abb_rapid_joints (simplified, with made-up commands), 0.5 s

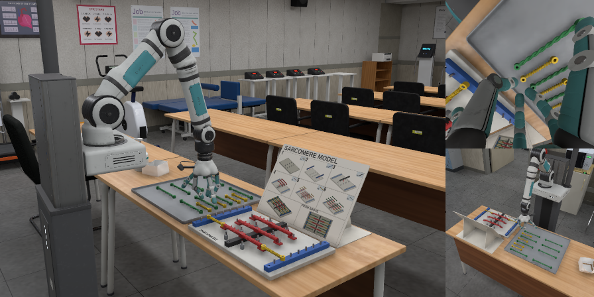R joints -3 38 127 0 15 -2, 454 19 801, 0 0 -100, 100 9 0, 20, tips 0 -18 146, 112 -36 129, 10 15 147, -11 15 147, -113 -36 129. Torso joints 712. Base. Camera -332 -1441 1404, 50 83 -24, 86 -51 -1
MoveAbsJ [-2.7,38.0,126.7,-0.3,14.9,-2.2], v10, fine, tool0;
g_MoveTo 20.5;
Set_thumb [0.0,-18.1,146.4];
Set_index [112.4,-36.5,129.2];
Set_middle [10.4,14.9,146.9];
Set_ring [-10.9,14.9,146.8];
Set_little [-112.8,-36.4,129.3];
Set_torso [712.0];
Set_base [0.0,0.0,0.0];

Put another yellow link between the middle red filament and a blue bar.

MoveAbsJ [-9.1,45.5,120.7,0.9,13.8,3.0], v150, fine, tool0;
g_MoveTo 20.3;
Set_thumb [0.0,-17.9,146.1];
Set_index [112.6,-36.6,128.9];
Set_middle [9.8,14.0,146.1];
Set_ring [-10.9,14.8,146.8];
Set_little [-111.9,-36.2,129.2];
Set_base [-0.1,-0.1,0.0];
